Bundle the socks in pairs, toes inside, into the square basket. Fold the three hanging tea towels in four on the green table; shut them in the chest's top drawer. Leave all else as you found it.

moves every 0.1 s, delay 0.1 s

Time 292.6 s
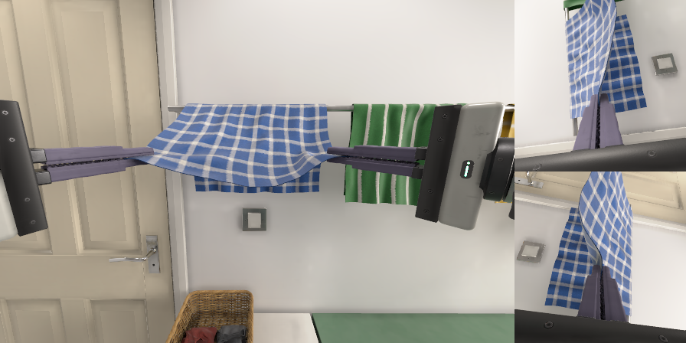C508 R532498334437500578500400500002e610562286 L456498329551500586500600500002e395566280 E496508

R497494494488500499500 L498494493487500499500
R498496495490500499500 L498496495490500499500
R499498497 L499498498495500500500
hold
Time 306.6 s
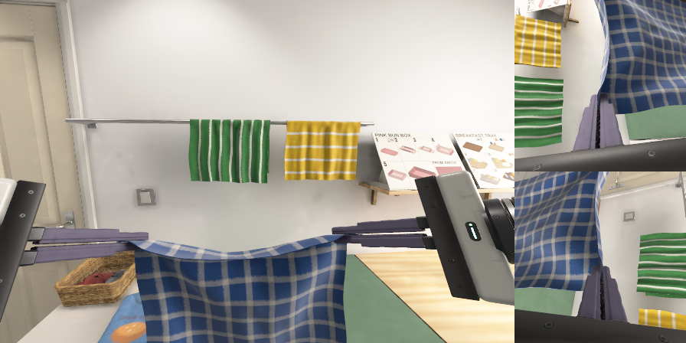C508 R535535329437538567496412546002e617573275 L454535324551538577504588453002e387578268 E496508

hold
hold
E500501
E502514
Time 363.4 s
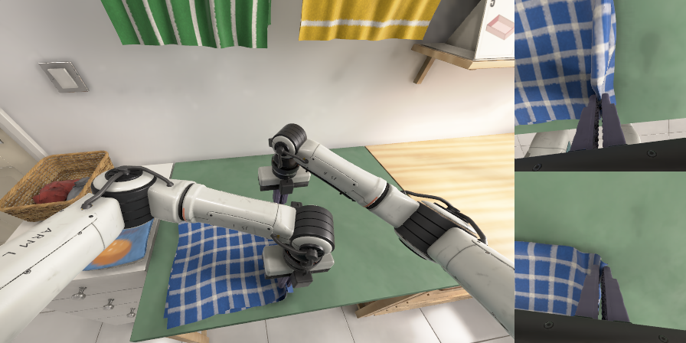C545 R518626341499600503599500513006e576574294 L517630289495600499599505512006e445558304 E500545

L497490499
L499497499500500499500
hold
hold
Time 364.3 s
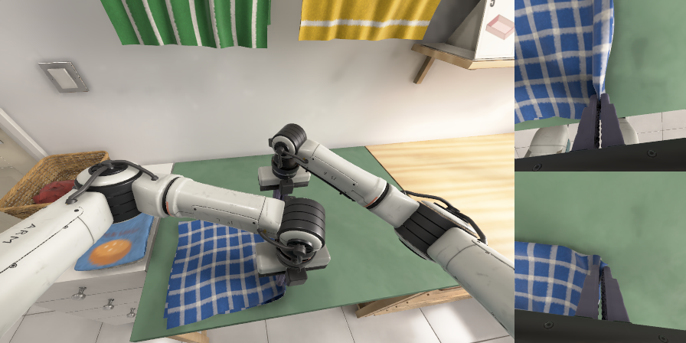C545 R518626341499600503599500513006e576574294 L516626289498600500599501512004e443558304 E500545

R485480498503500498500e494481512 L488487496500500497500
R480476497503500497500e492474515 L483484496500500496500
R478477496502500497500e487471516 L482485496500500496500
R475477496503501497500e483469515 L481485495500500496500
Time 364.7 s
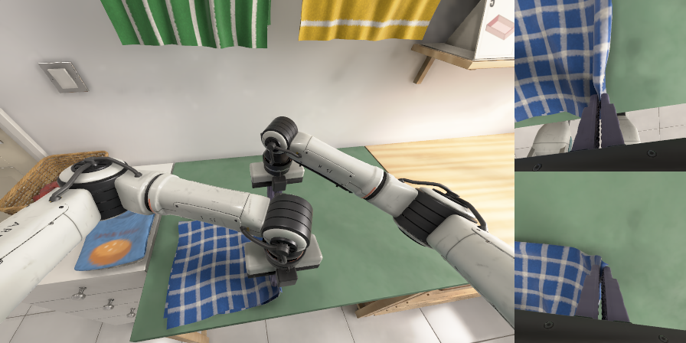C545 R511618340503600507599496513006e572563300 L510621288503600501599497512004e433555305 E500545

R473479496503501497500e478473512 L479486495500499497500
R471482496503500497500e474477509 L478488496500499497500
R471484497503500497500e471479507 L477490497500500496500
R470486496503500497500e469480505 L477491497500500496500
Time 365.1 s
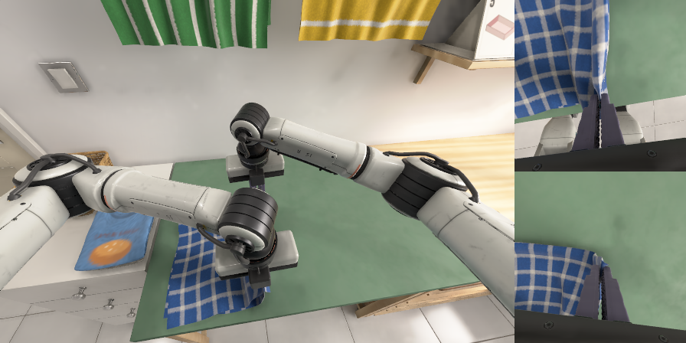C545 R499609338508599511599491512005e561552304 L501615286509600501599491513004e419553303 E500545

R470489496503500497500e468479503 L477492497500500497500
R471492496503501497500e468483500 L479493497500500497500
R475494497503501497500 L482495497500500497500
R485496498 L489498498
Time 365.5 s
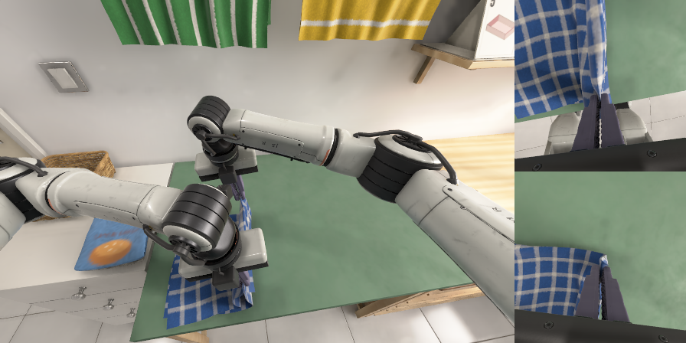C545 R486604337513598515598485510005e547545305 L491611285515599502598485513004e406552298 E500545

hold
hold
hold
hold
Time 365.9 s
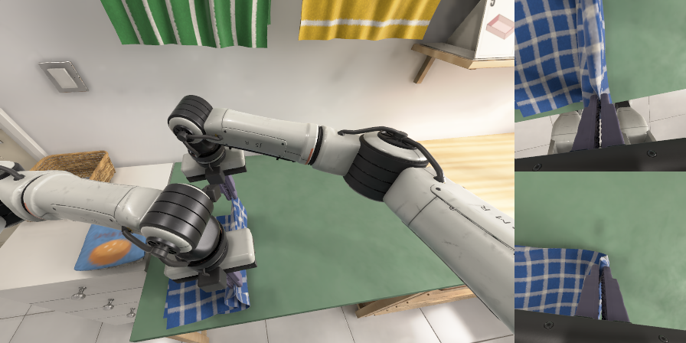C545 R483604336514598516598485510005e546545304 L489611285515599502598485513004e405552298 E500545

L500500500
R501500500 B499500502
R502500500 L501500500500501500500 B499500504
R502500500 L501500500 B500500506
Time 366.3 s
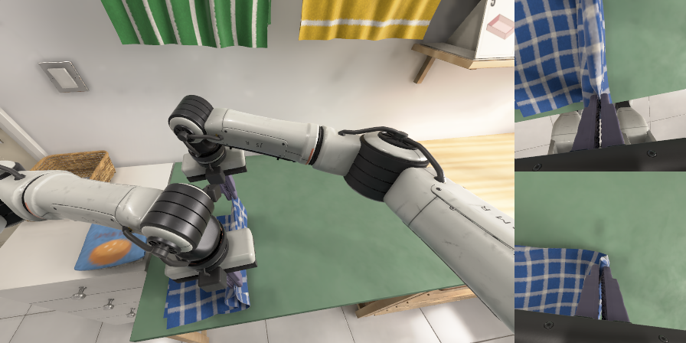C545 R484604336514598516598485510005e546545304 L489611285515599502598485513004e405552297 E500545

R503500501500501500500 L502500500 B501500507
R504501501 L503500501500501499500 B500500508
R506500501500501500500 L503500501500502499500 B500500509
R507500501500502499500 L503500500 B500500511
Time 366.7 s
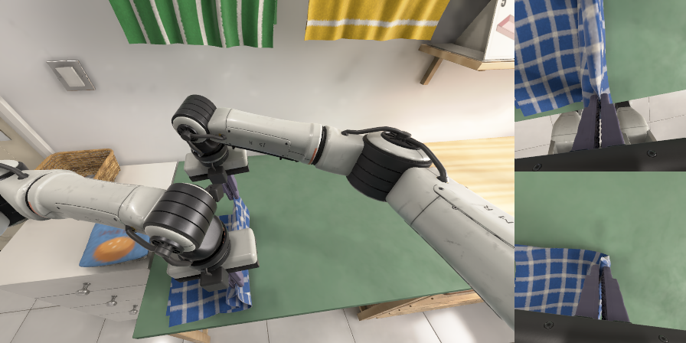C545 R485604337514598516598485509005e548545305 L490611285516599501598484511004e406552297 E500545

R508500501500502499500 L505500500500502500500 B500500513
R509500501500502500500 L505500501 B500500514
R511500501500503500500 L506500501500502500500 B500500515
R512500501500503500500 L507500500500503500500 B500500516
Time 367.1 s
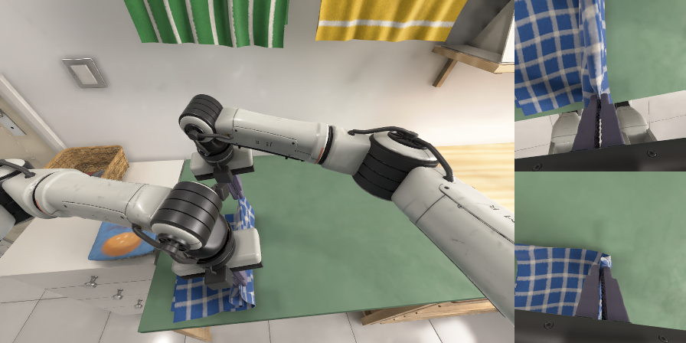C545 R489604337514598516599485506005e551545306 L492611285516599501598484508004e408552299 E500545

R512500501500503500500 L507500500500503500500 B500500517
R513500501500503499500 L507500501500503500500 B500500519
R514500501500503499500 L508500501500504499500 B500500520
R516500501500504500500 L509500500500504499500 B500500520
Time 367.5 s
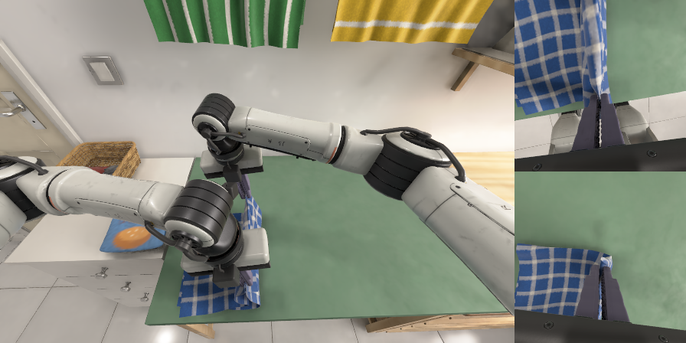C545 R495604337516598515599484501005e556546306 L495611285515599500599485503004e411552300 E500545

R517500500500504500500 L510500500500504500500 B500500521
R517500500500504500500 L510500500500504500500 B500500522
R517500500500504500500 L510500500500504500500 B500500523
R518500500500504499500 L510500500500504500500 B500500523
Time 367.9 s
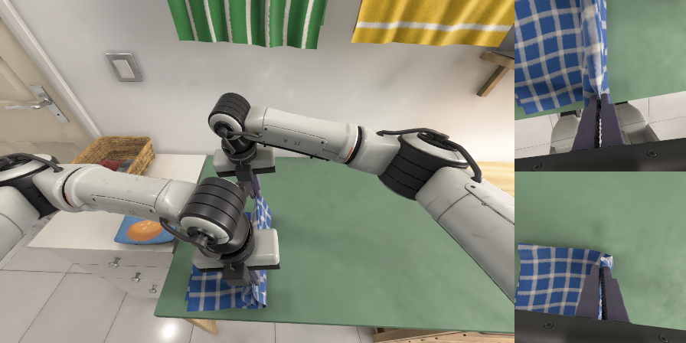C545 R502604338516598514599485495005e563546306 L500611285516599499599484497004e416552301 E500545

R519500500500505499500 L510500500500504499500 B500500523
R520500499499505500500 L511500500500504499500 B500500523
R519500498499504500500 L511500499500505500500 B500500524
R519500498500504500500 L511500499500505500500 B500500524
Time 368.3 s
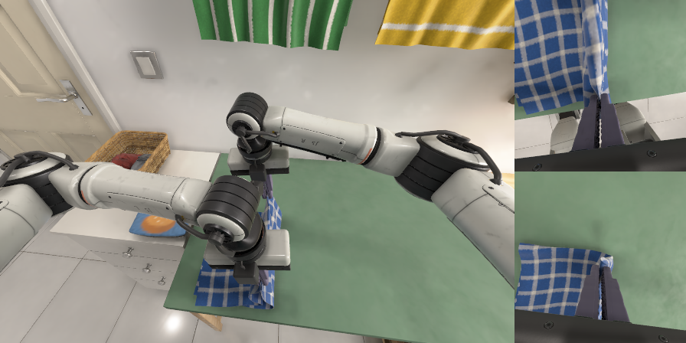C545 R511604337517598512598484488005e570547305 L505611285516599498598484491004e421552303 E500545

R520500498500505500500 L511500499500504500500 B500500524
R520500498500505499500 L511500499500504500500 B500500523
R520500497500505499500 L511500498500505500500 B500500523
R520500496500505500500 L511499498500505499500 B500500523
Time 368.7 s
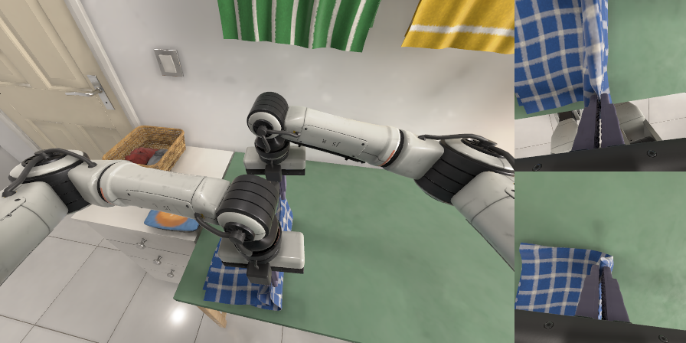C545 R519604336518598511597484481005e578548304 L509611285515599497597485483004e427552304 E500545

R519500496500504500500 L511499498500505499500 B500500523
R518500497500504500500 L511500498500504500500 B500500522
R518500497499505500500 L511500498500504500500 B500500521
R518500496499505499500 L511500498500505499500 B500500521
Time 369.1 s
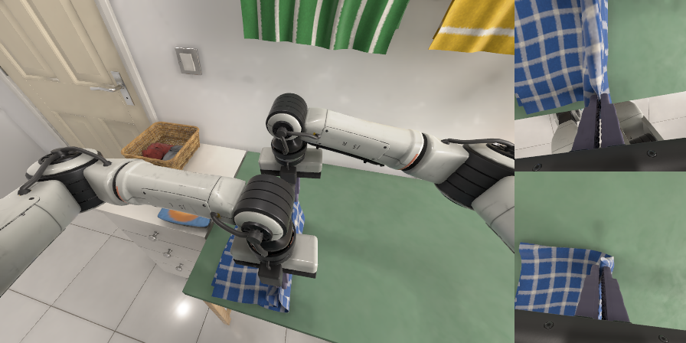C545 R528604334518598510595485474005e585548301 L514611284515599496596485476004e432552305 E500545

R517500495500504499500 L510500498500504499500 B500500520
R517500495500504500500 L509500497500504500500 B500500519
R517500495500504500500 L509500497500504500500 B500500517
R516500495500504500500 L509500498500504500500 B500500516
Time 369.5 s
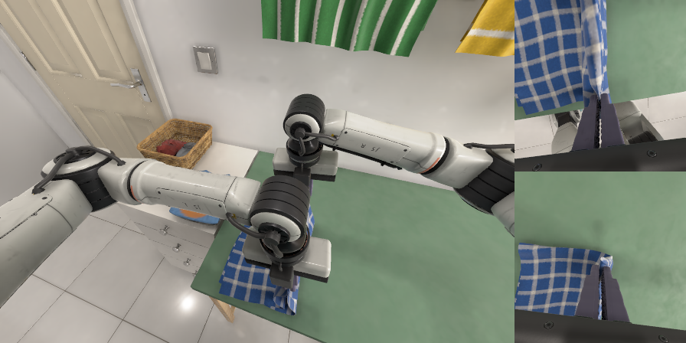C545 R536604332519598509593485468005e592549299 L519611283515599495594484470004e437552305 E500545

R514500496500504499500 L508500498499503500500 B500500516
R513500496500503499500 L508500497500503500500 B500500515
R512500496500503500500 L507500497500503499500 B500500513
R511500496500503500500 L506499498500503499500 B500500511
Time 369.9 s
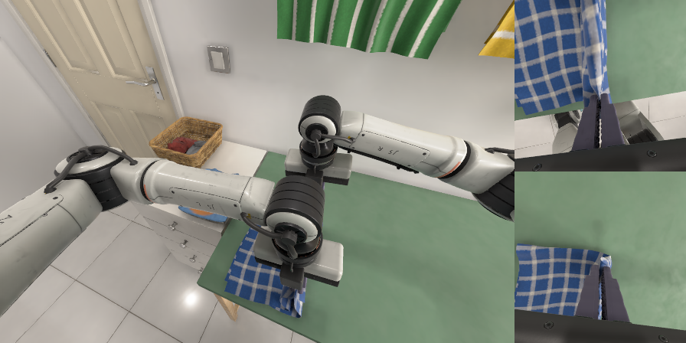C545 R542604330520598508591484463005e597549296 L522611282514599494592485465004e440552305 E500545

R510500496500503500500 L506499498500503500500 B500500510
R509500496 L506500498500502500500 B500500509
R509500497499502500500 L505500498500502500500 B500500507
R507500498 L504500498 B500500505
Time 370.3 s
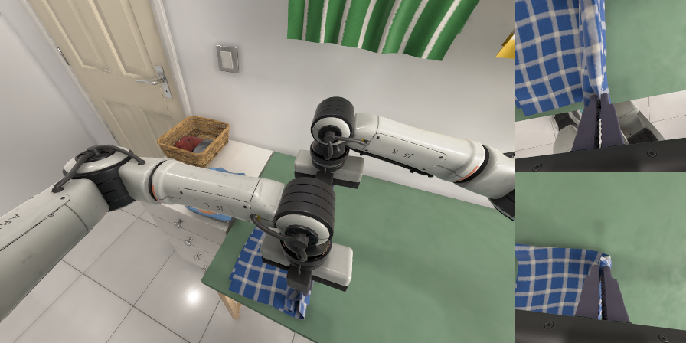C545 R546604328520598507590485459005e601549294 L525611281514599494591484461004e443552306 E500545

R506500498500501499500 L503500499500501500500 B500500504
R504500498501501499500 L502500499499501500500
R503500498500501500500 L501500499
R503500499 L502500499500501500500
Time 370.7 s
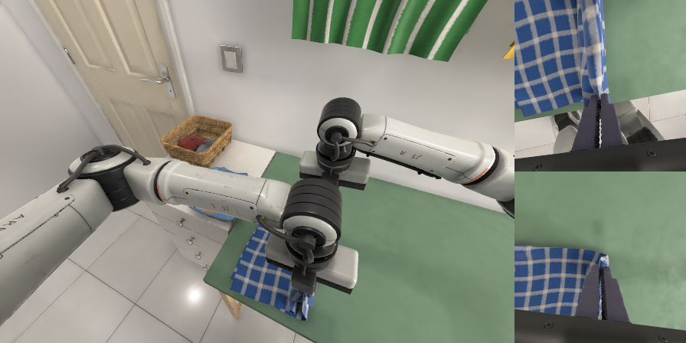C545 R548604327521598507589484457005e603549292 L526611280514599493590484460004e445552306 E500545

R502500500500501500500
R501500499
hold
R500500500
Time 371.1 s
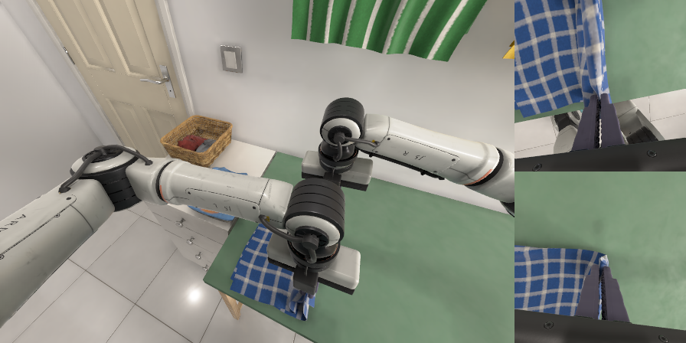C545 R549604327520598506589484457005e603549292 L527611280514599493590485459004e445552306 E500545

hold
hold
R489503505500500498500e488493509 L492502504499500498500
R478506510499500496500e475484518 L483504507499500496500
R473508512499501495500e468482520 L478507509498500495500
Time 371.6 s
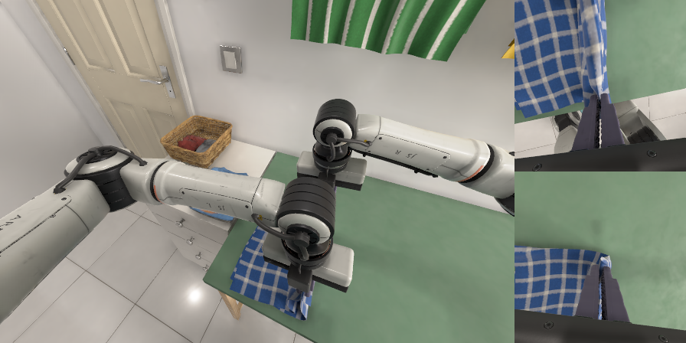C545 R544605329523597505588481457005e597545296 L523612282517598492589482459004e439553306 E500545

R473510512500501495500e466482518 L478509510497500495500
R474513512500500495500e461483517 L479511510497500495500
R473516513499500495500e459491514 L479513509498500495500
R474520512499501495500 L480517509498500495500
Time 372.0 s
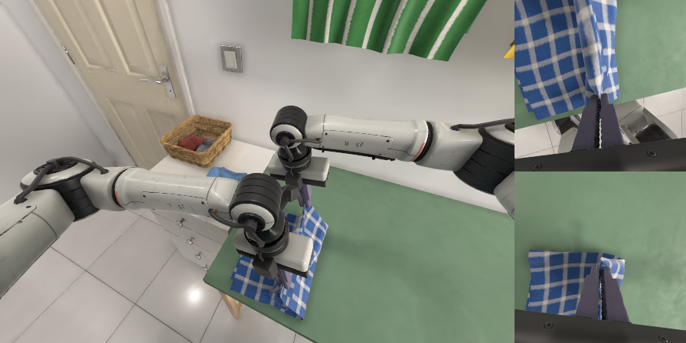C545 R533611335532595503586473456005e580539304 L513616286524596489588473460004e422557302 E500545

R476525511499501495500 L481520508498500495500
R478528510499501495500 L482522508498500495500
R478528510499500496500 L482522507498500495500
R480527510499500496500 L483521507498500495500
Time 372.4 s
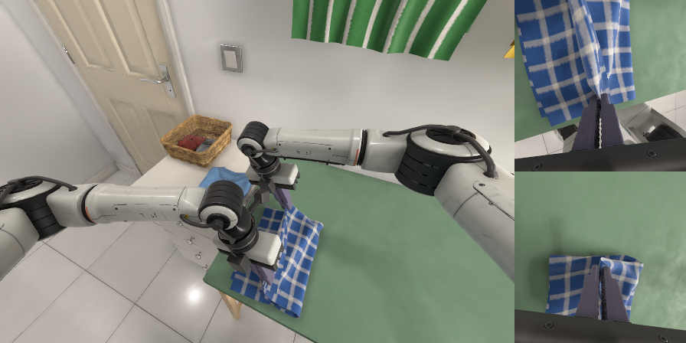C545 R522623339539592500583465456005e561545306 L505626290532594486585465461004e409562296 E500545

R481525509499501496500 L485520507498500495500
R483523508499501496500 L487519506498500496500
R486520507499500496500 L489516504498499497500
R492512505 L493509502499500498500
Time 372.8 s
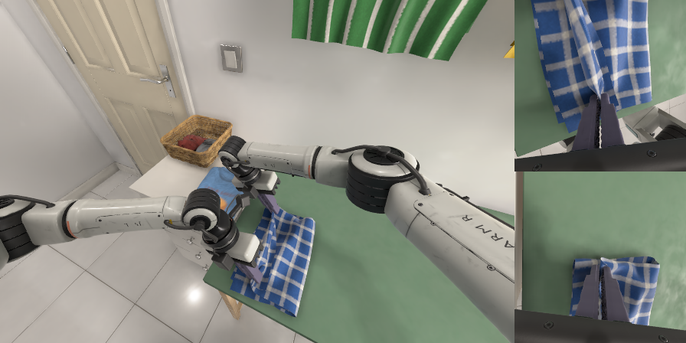C545 R515633343545589496579458456005e543552302 L499634292538591483583459463004e401566289 E500545

L497503501500500499500
hold
hold
hold
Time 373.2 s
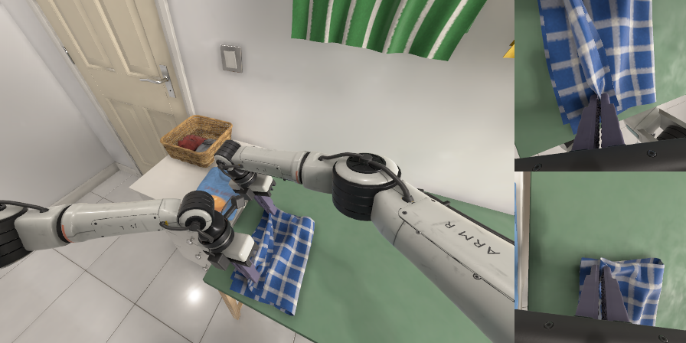C545 R514634343545589497580458456005e541553302 L499635293539590483582457463004e399566289 E500545

R499500501502500502510 L499500500502500505510
R498500501503499506511 L498500501504501509512
R497500501504499507500 L497500501505501511500
R496501501504499507513 L497500501505500512506
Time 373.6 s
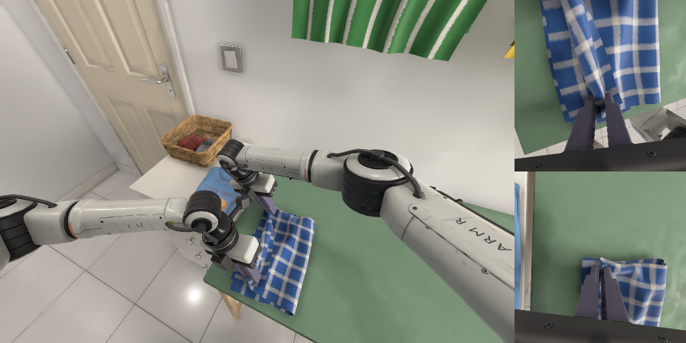C545 R513634344539592501583466455017e548552303 L498635293529595487586469460016e404564292 E500545

R496501500504499507500 L497500501505500513500
R497500500505498508500 L496501502506500514504
R497500500505498508500 L495501503507500515500
R496501500505499507500 L495500503507500515500
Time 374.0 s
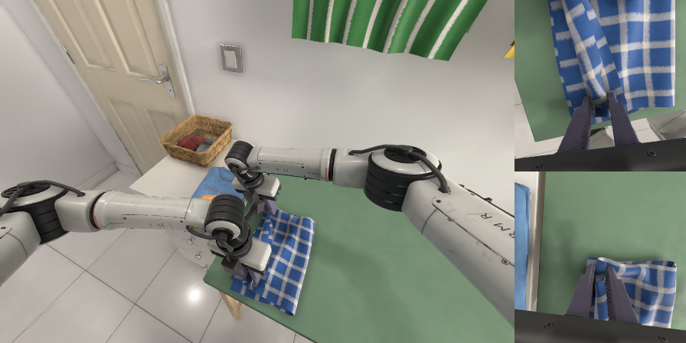C545 R512634344528596509587479455018e558551305 L496635294508600496591491459025e416562299 E500545

R493501501504499504500 L493500503505500511500
R492501502502499502503 L490500504503500506500
R491501503502500501500 L489500505502500503500e498494501
R491501503502500500500 L489500505501500503500e497493501
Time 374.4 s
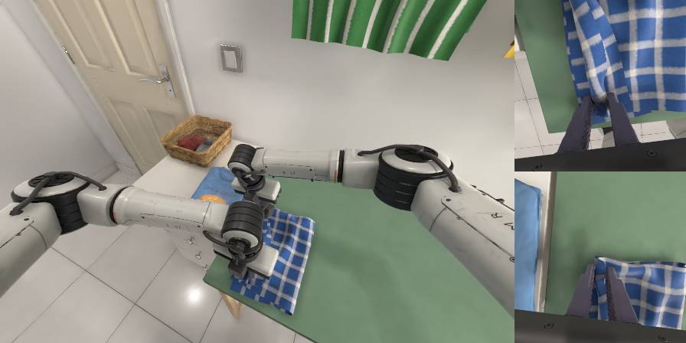C545 R508635345523596514588485455018e559551305 L492635296496600502591504458025e420560301 E500545

R491501503502499500500 L489501505501500504500
R491500503502499501503 L488501505501500504500
R492499503 L487499506
R492499503501500500500 L485499507
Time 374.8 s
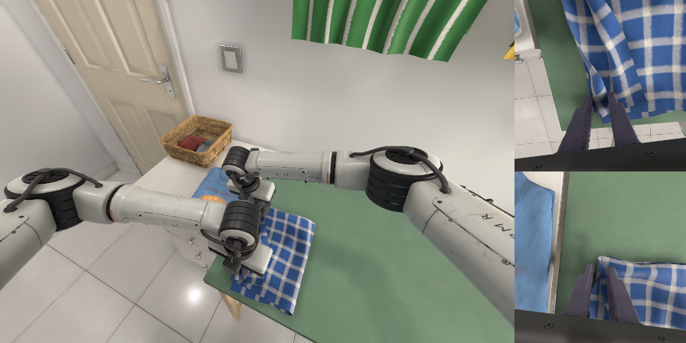C545 R505635346523596517589487456021e555551304 L487635298491600503591509459025e418558301 E500545

R491499502 L485499507
R492497502501500499500 L486497506
R496489500502500499500 L491488504499500498500
R500480499503500499504 L495479502498500496500
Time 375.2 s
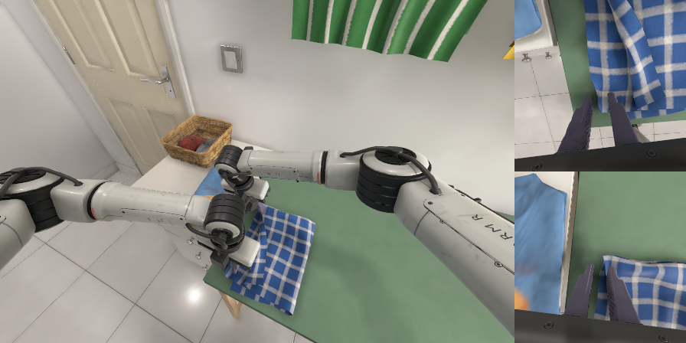C545 R502633347524595518588486455021e552550304 L481633301493600503591507459025e411556299 E500545

R501476498504500499500 L497475501498500495500
R500479497503500499500 L498476501498500495500
R500487498 L499485501
R500496500500500499500
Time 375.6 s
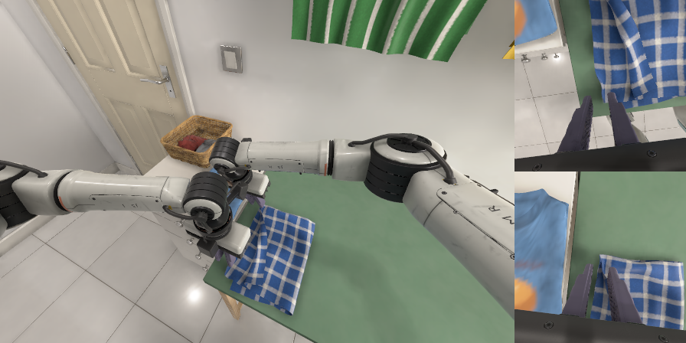C545 R502624346525594523588487455025e554546305 L480623301500600500591500458025e405552298 E500545

hold
L500501500500500500500
hold
hold
hold
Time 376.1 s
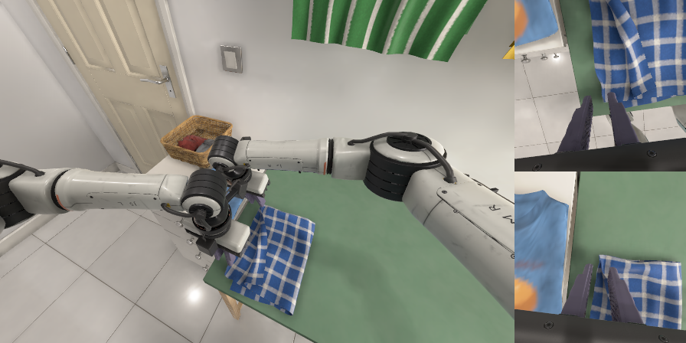C545 R502624346526594522588487455025e553546305 L480624301500600500591500458025e405552298 E500545

hold
hold
L500500501
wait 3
R509494495501500500500 L513502495498500495492
R517489490502500500504 L527505490496500491485
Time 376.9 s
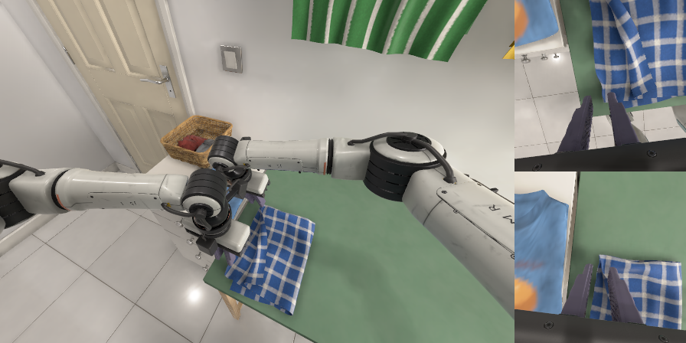C545 R502624346526594523588487455025e556545306 L481624301501600500591499458025e406553297 E500545

R520487488502500500500 L533507488495500490500
R519487488502500500506 L533507489495500489475
R518486488503499500500 L532507490494499489500
R518487487503499500500 L529507491494498490500
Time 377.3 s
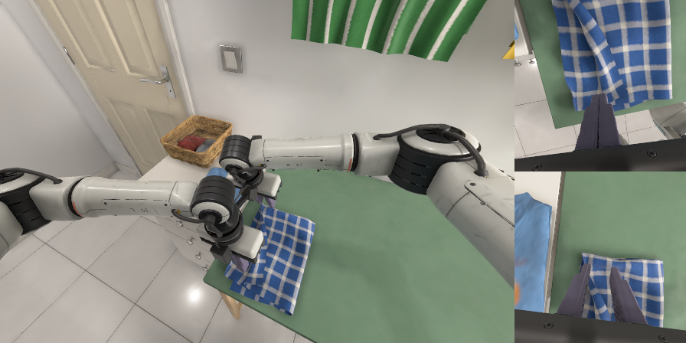C545 R511618341526593525588488454031e566542306 L495626296516599494589483457000e410559298 E500545

R518487486504499501500 L520509494494498493500
R518486487504498501503 L511510497
R516484486504498501500 L506513498
R515483486504498501500 L504515497
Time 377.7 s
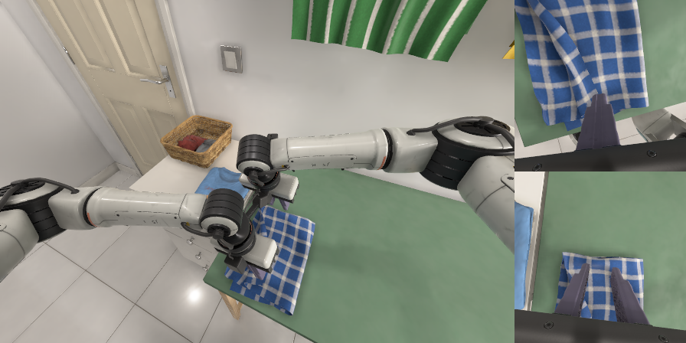C545 R520613336527592528588488453034e576539305 L504629293524597496587476457000e413562297 E500545

R515482485504497501500 L500516498
R514481484504496502504 L496515499e502504499
R515482485504496502500 L497513499e503502501
R517487490503498501500 L499507499
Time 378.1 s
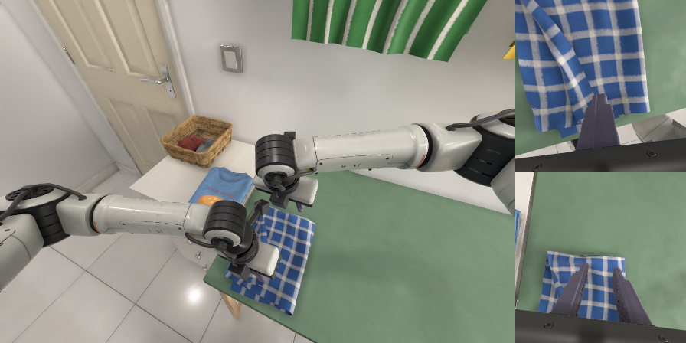C545 R527606330526591532588491454038e586535302 L505633293525597494588475459000e413564297 E500545

R511493495502499500500
L499501499
R500500500
hold
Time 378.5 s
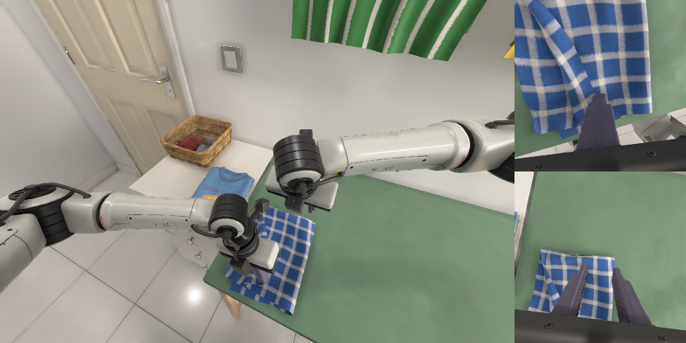C545 R531603328525590535589493455038e589534301 L505635292524597489588474460000e414564297 E500545

hold
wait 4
L501501500
hold
L500500500
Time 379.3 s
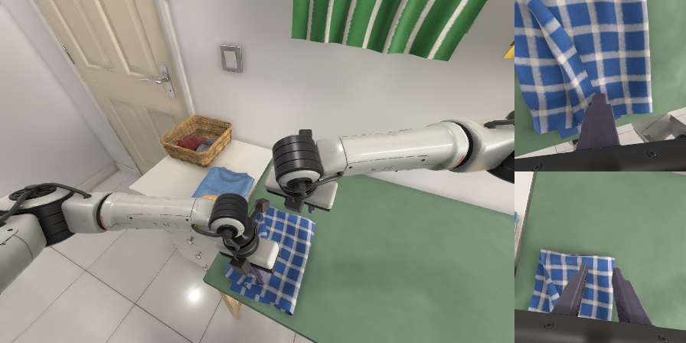C545 R531603328525590535589492455038e589534301 L505635292524597489588474460000e414564297 E500545

hold
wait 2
L498500500
L494501501
L491501502
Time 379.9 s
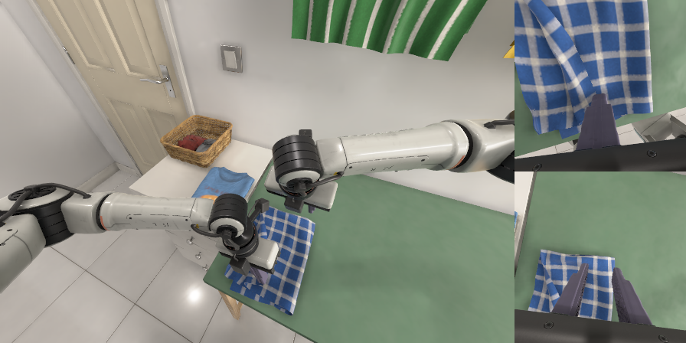C545 R531603328525590535589492455038e589534301 L503635293524597489588474460000e413564297 E500545

L490501502
L491501502
L491502502
L491502502
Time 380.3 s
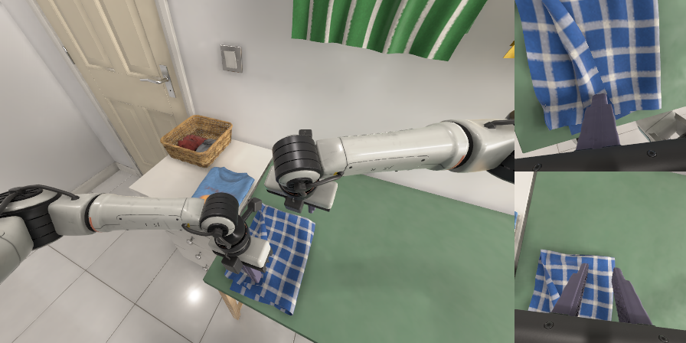C545 R531603328525590535589492455038e589534301 L499636293524597489588474460000e409564295 E500545

L491501502
L491501502
L491501502
L490501502
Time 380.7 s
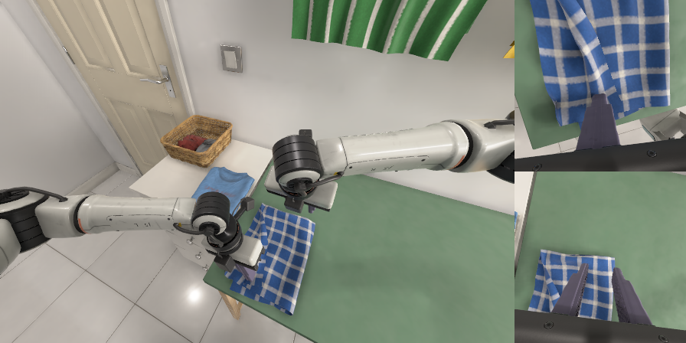C545 R531603328525590535589492455038e589534301 L495636294524597489588474460000e405563293 E500545

L491501502
L491501502
L491501502
L493501502
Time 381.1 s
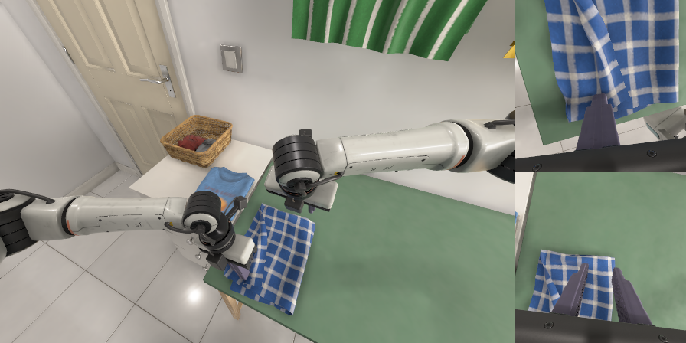C545 R531603328525590535589492455038e589534301 L491636295524597489588474460000e401562292 E500545

L496501501
hold
hold
L502496500
L503492500
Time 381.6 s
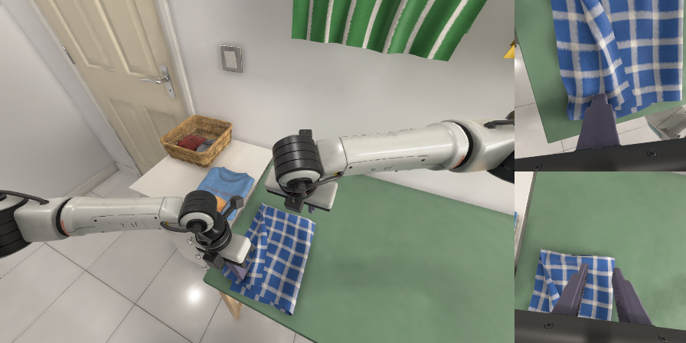C545 R531603328525590535589492455038e589534301 L490636296524597489588474460000e401562291 E500545

L504490500
L506491500
L514494497
L522497494
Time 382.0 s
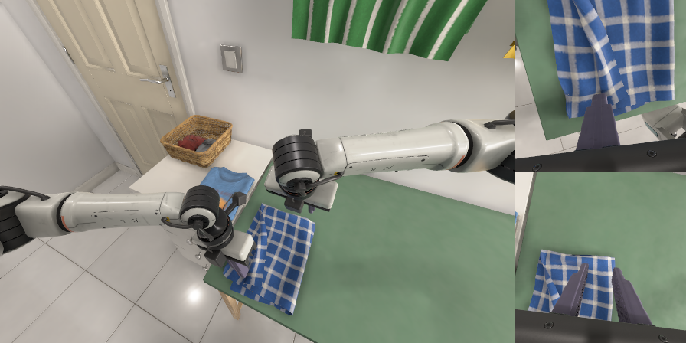C545 R531603328525590535589492455038e589534301 L493632296524597489588474460000e404561293 E500545

L526499493
L525500494
L517506496
L507512498
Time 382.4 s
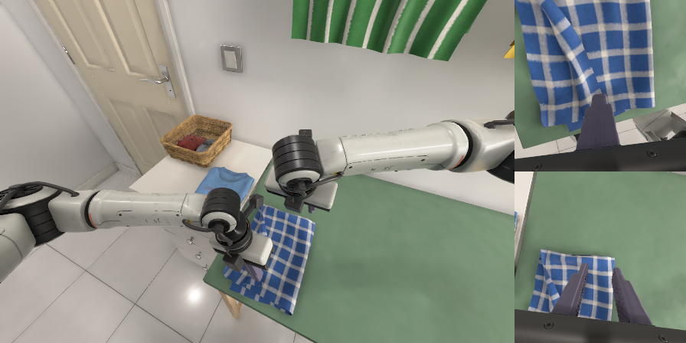C545 R531603328525590535589492455038e589534301 L503632293523597489588474460000e413564297 E500545

L502510499
L500505500
L500504500
L500503500
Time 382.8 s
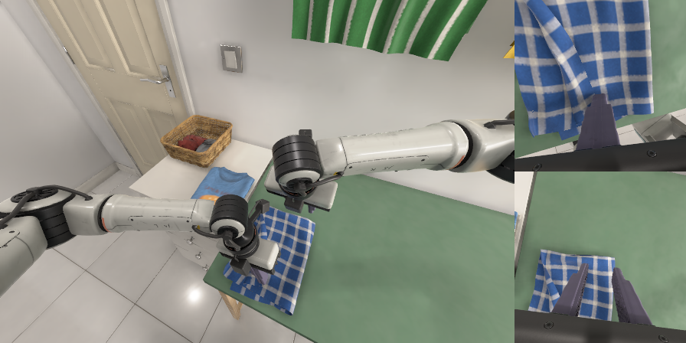C545 R531603328525590535589492455038e589534301 L504636292524597489588474460000e414566296 E500545

L500502500
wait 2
L496501501
L492501502
L490502502
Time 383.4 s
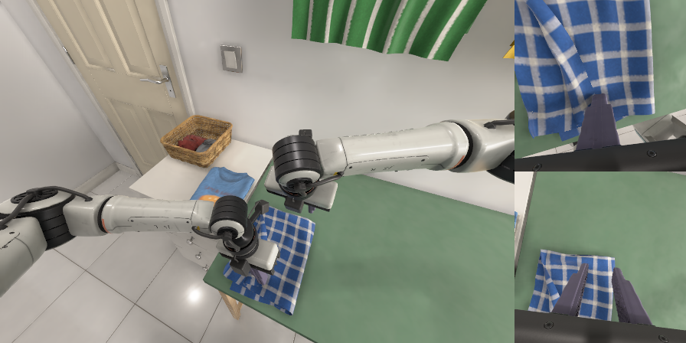C545 R531603328525590535589492455038e589534301 L504636293524597489588474460000e412565296 E500545

R500500500 L490501502501500501500
L490501502
L490502502
L490501502
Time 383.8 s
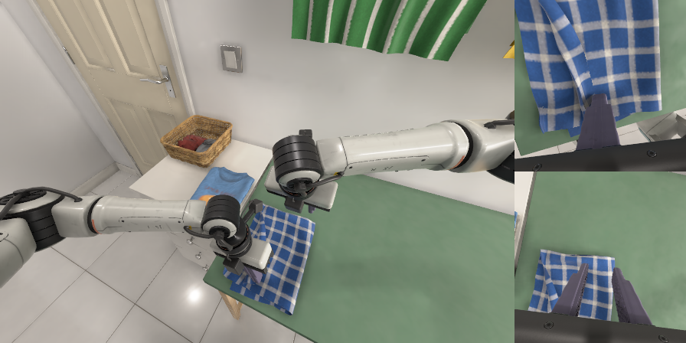C545 R531603328525590535589492455038e589534301 L500636293523597490588475460000e409565295 E500545

L491501502
L494501502
hold
hold
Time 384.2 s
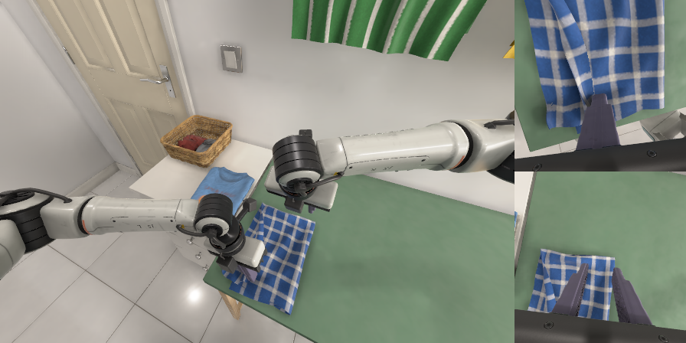C545 R531603328525590535589492455038e589534301 L497636294523597490588474460000e407564294 E500545

hold
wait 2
L495501501
L491501502
L489501502
